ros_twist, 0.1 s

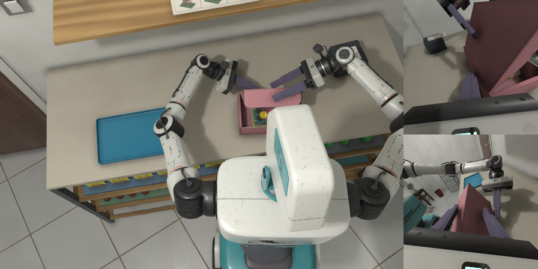R 480 -35 1016, -26 86 -43, 88 2 -48, 75. L 551 19 897, -17 -85 -50, -98 20 0, 0. Base. Camera -185 132 2240, 38 7 -92, 2 -100 -7

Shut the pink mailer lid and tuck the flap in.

right_twist: {linear: {x: -0.074, y: -0.052, z: -0.142}, angular: {x: 0.02, y: -0.56, z: 0.01}}
right_gripper: {position: 0.075}
left_twist: {linear: {x: -0.010, y: 0.000, z: 0.000}, angular: {x: 0.00, y: 0.00, z: 0.00}}
left_gripper: {position: 0.000}
cmd_vel: {linear: {x: 0.000, y: 0.000}, angular: {z: 0.00}}
